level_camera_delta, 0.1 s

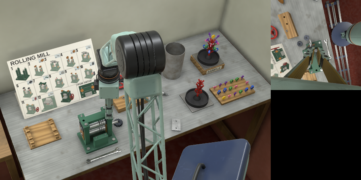R -56 1429 1146, 0 100 -1, 5 -1 -100, 12. Base. Camera 1611, 3 74 67, 100 -4 0

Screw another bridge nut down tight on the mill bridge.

R501499501501541499496 B500500500
